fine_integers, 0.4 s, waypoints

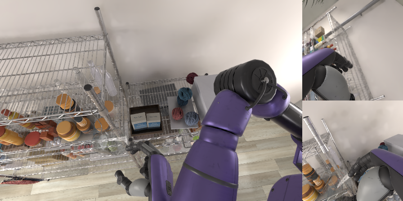R 664 113 311, 79 20 -59, 23 -97 -1, 72, tips 26 33 218, 42 131 219, 11 131 219, -17 71 115, -37 69 104. L 756 364 613, 37 -93 1, -91 -36 20, 168, tips 26 19 216, 37 -182 218, 7 -183 219, -22 -184 213, -49 -181 180. Camera 522 122 936, 33 -40 -85, -79 -61 -2
66384,11331,31091,-26793,-3091,-13663,7210,2626,3280,21782,4172,13095,21898,1130,13125,21909,-1705,7055,11546,-3734,6860,10397,75572,36417,61314,15247,-8260,13507,16800,2625,1851,21619,3685,-18236,21831,697,-18294,21925,-2192,-18397,21275,-4911,-18075,18002

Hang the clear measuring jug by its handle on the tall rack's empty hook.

61806,11672,31877,-27750,-3421,-12377,7189,2612,3336,21783,4143,13022,21895,1127,13051,21909,-1709,7064,11497,-3692,6855,10388,75631,36451,61269,15249,-8247,13518,16800,2624,1851,21619,3688,-18235,21831,696,-18294,21925,-2192,-18397,21275,-4911,-18075,18002
